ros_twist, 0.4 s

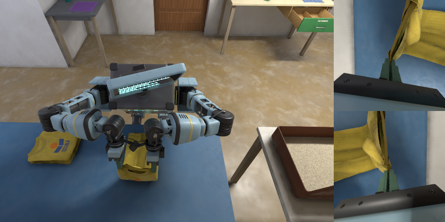R 524 -71 182, 35 1 -94, 94 0 35, 4. L 539 82 182, 35 -1 -94, -94 2 -35, 4. Base. Camera 906 142 1000, -65 -1 -76, -2 100 0

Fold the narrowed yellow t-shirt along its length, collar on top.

right_twist: {linear: {x: -0.011, y: -0.002, z: 0.010}, angular: {x: 0.00, y: 0.01, z: 0.00}}
right_gripper: {position: 0.001}
left_twist: {linear: {x: -0.010, y: 0.000, z: 0.011}, angular: {x: 0.00, y: 0.01, z: 0.00}}
left_gripper: {position: 0.003}
cmd_vel: {linear: {x: 0.000, y: 0.000}, angular: {z: 0.000}}
